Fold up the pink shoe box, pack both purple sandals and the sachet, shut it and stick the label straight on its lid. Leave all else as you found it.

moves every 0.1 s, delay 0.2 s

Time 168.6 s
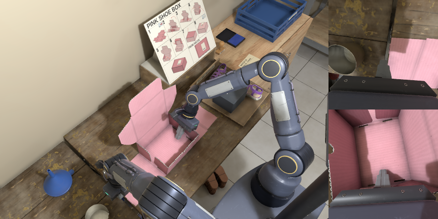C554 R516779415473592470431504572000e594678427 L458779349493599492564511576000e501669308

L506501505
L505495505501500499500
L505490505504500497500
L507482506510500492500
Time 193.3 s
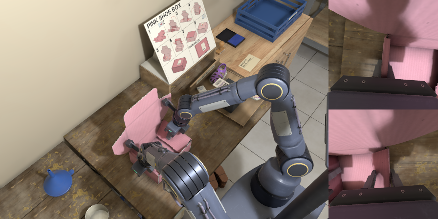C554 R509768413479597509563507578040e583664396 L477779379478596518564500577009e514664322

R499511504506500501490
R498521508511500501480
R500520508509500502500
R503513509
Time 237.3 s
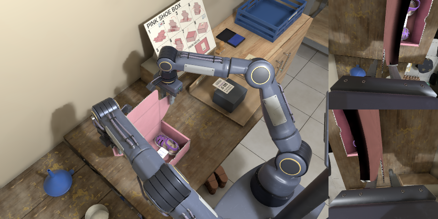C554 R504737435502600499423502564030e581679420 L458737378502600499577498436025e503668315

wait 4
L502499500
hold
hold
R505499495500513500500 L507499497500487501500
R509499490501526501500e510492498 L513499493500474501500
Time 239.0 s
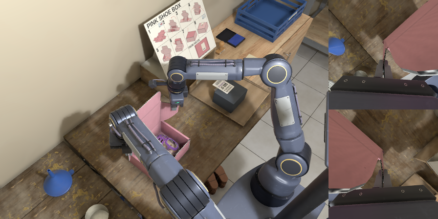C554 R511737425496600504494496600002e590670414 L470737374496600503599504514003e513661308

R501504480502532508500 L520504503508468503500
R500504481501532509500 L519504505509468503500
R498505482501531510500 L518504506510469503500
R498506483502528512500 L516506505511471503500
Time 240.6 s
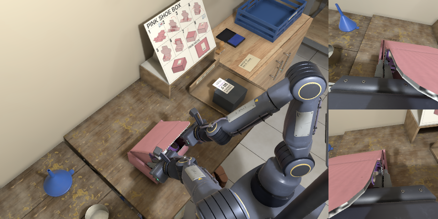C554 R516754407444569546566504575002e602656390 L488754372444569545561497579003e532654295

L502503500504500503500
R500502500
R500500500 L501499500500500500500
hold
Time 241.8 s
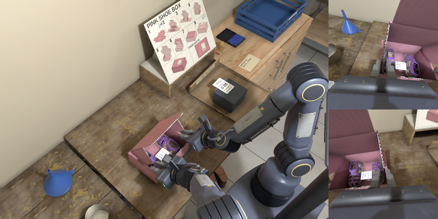C554 R521751403440564549565503576016e603655388 L493751368441563549560494580017e532654291

R517494522496491484484 L493490487505498479520
R512495520496489486500 L495489490505498479500e495514465
R508497519496487487500 L497489493505498479500e489515470
R506497520496487487500 L498490495506498479500e483518472
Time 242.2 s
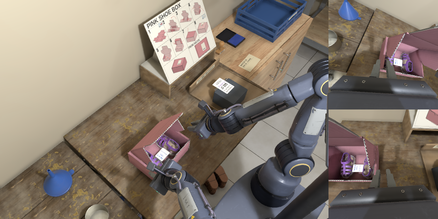C554 R528748412451578538556494583016e618655392 L490747361459574553553472580017e530659269

R500498519495484487500 L498489496506498477500e479519475
R493500520494480487500 L499486498507498473500e474522478
R486502521494476488500 L500484501507498470500e470525481
R480503523493473489500 L501482503508497466500e466529484
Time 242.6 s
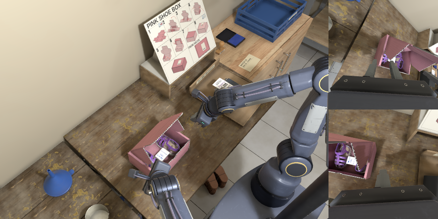C554 R529747420460589523536492593000e621656396 L489742360482579559538450578037e524666257

R476504524491470490500 L501478505509496462500e462533487
R472505523490468491500 L500476507510496461500e461535490
R471505520491467493500 L500476507510496462500e463535493
R468506515491467496500 L500475507510496462500e466536495
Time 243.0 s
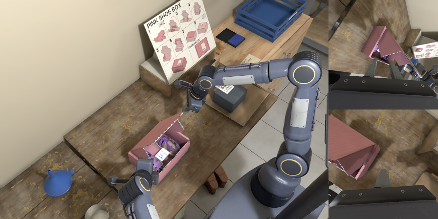C554 R520749430470595499497501600000e609661407 L489734361517571569503430571037e510678250

R464508508491468499500 L500475507509497463500
R459512498489469504500 L499477507509497467500
R455514489489470508500 L499479506508497470500
R453514477490475509500 L499483505506498476500
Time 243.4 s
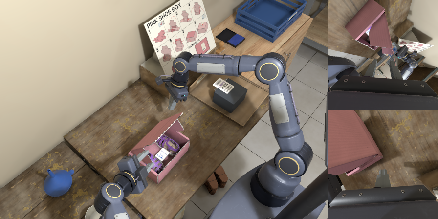C554 R505752435482595474452515587000e590675422 L488724364545543578461431561037e497692248

R454512466492481507500 L500486503505498483500
R461510461495489504500 L499491502503498489500
R470508463 L500494501502499493500
R478505469
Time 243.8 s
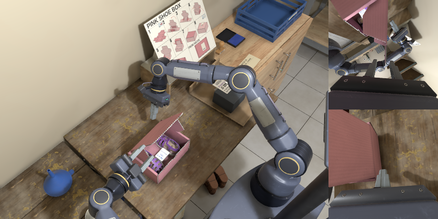C554 R486758424485588455425520563000e571694427 L487718366552521583439442553037e490702247

R484504477
R490502485500500501500
R495500491
R499499496
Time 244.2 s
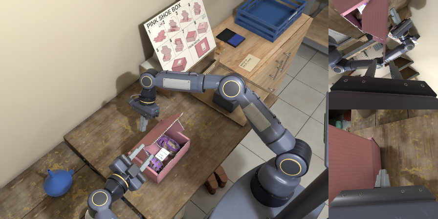C554 R477761412485588454424519562000e562698421 L487717366553517583436444552037e490703247

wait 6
R502499500
hold
hold
R501500499 L503500502
R498502493 L508501511
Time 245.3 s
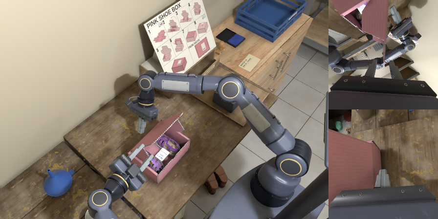C554 R476761411485588454424519562000e561698420 L487717367553517583436444552037e490703247

R495503487 L513502521
R493503485 L513502521
R495503487 L511502515
R499502490 L507501508500500500500
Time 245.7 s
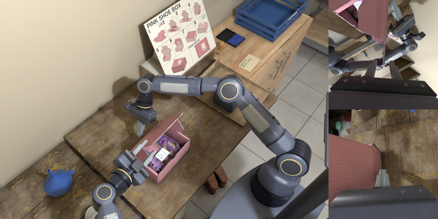C554 R475762407485588454424519562000e560699419 L490718372553517583436444552037e487703250

R503501492
R504499496
R504499497
hold
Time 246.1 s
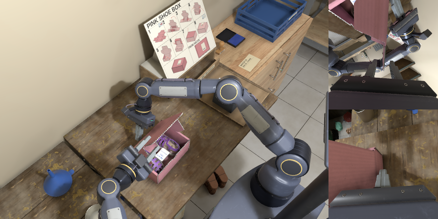C554 R474763403485588454424519562000e559698418 L492718375553517583436444553037e485703252

hold
hold
L501499500500500500464
hold
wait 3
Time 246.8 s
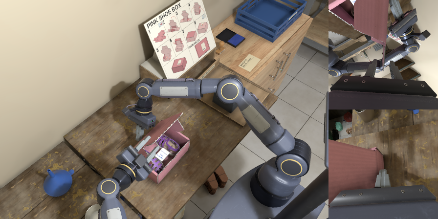C554 R474763403485588454424519562000e560698418 L491718375553517583436444553037e486703252

hold
hold
hold
hold
hold
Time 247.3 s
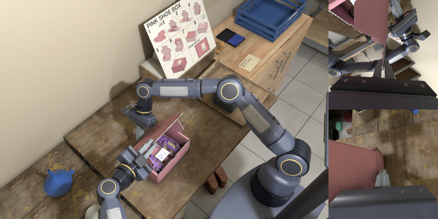C554 R474763403485588454424519562000e560698418 L491718375553517583436444552003e486703252

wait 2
L507504496509500511500
L511510492519500523500
L513515490525500530500
L511516492526500531500
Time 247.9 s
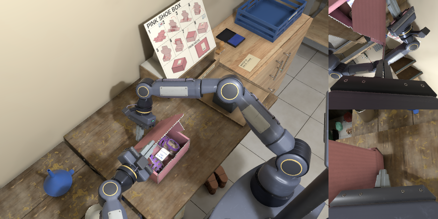C554 R474763403485588454424519562000e560698418 L493719374551516584442434547002e486705251

L509517493526500532500e497562486
L508518495527500533500e497566493
L505519497527501532500e499557498
L504520498527501532500e501544501
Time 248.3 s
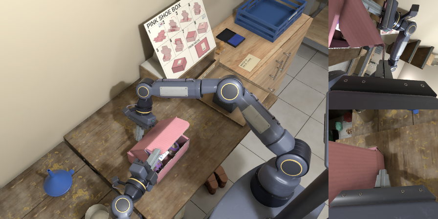C554 R474763403485588454424519562000e560698418 L497727371546506589479404517002e485726243

L502520500526500532500e501534504
L500519502526500532500e499528507
L498518504526500533500e497525510
L496517505525499532500e496519511
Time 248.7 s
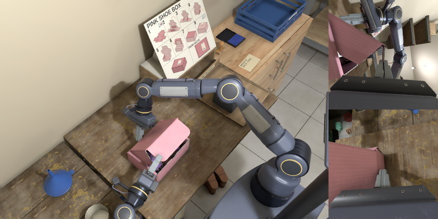C554 R474763403485588454424519562000e560698418 L497735370547493588525405479002e486746242

L496513505521499526500e495511510
L497508504515499518512e494503510
L499503502e496495504
L502499499499499499500e498485498
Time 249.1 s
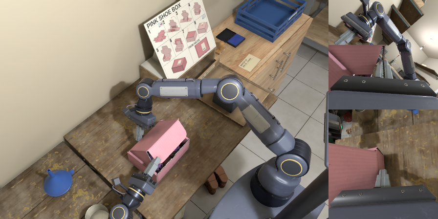C554 R474763403485588454424519562000e560697418 L495741372552484584558434452002e484754246

L504495497491500490500e499470492
L505493494486500484500e501456489
L502491486482500480500e507451484
L498489479480500478500e515448481
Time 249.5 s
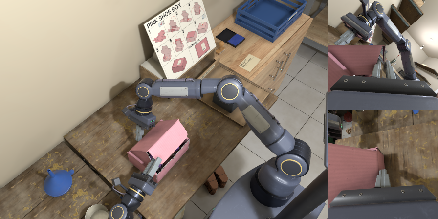C554 R474763403485588454424519562000e560698418 L496741371551485585554429455015e483748246

L496483474479500482500e522440481
L496478474479500491486e526434487
L500477482487502512500
L504481493497504531500
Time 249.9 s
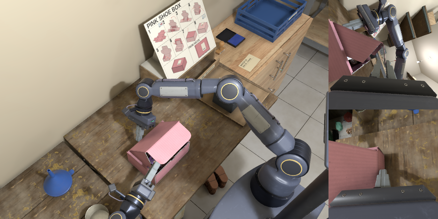C554 R474763403485588454424519562000e560698418 L494735363548497588532407480014e489726239

L506485501503506540500
L506486506504506542500
L508489513502505542500
L512491522501505541500
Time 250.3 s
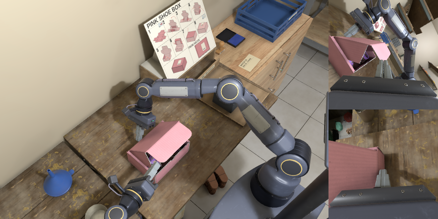C554 R474763403485588454424519562000e560698418 L495728360548523585567428482000e497706238

L516494531499504537500
L517497535497503532500
L516498532497502526500
L513498525498501521500
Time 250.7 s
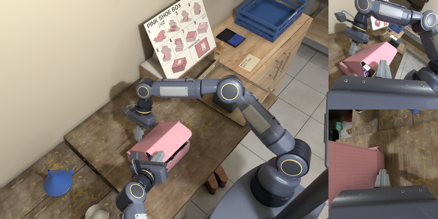C554 R474763403485588454424519562000e560698418 L500725370534546582594474476000e500691245

L508499515498500513500
L505499509499500508500
L503499505
hold
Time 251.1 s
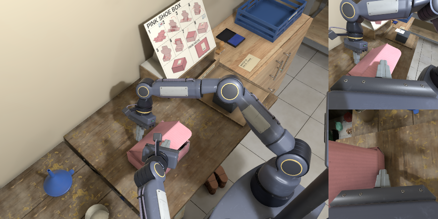C554 R474763403485588454424519562000e560698418 L504725380521557579597498475000e504677256

hold
hold
L498507497500503500500
L496514494499506500500
L499518493
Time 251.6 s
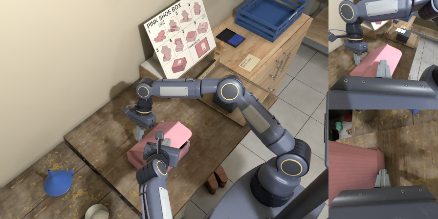C554 R474763403485588454424519562000e560698418 L504725380520557580597500475000e505676258

L504518494
L507520495
L506521496
R501499500 L503519498
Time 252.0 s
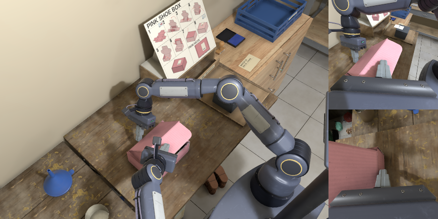C554 R474763403485588454424519562000e560698418 L504731378525558578595500470000e500680257

L500515501
L497513504
L496511505
L495510506500500500500
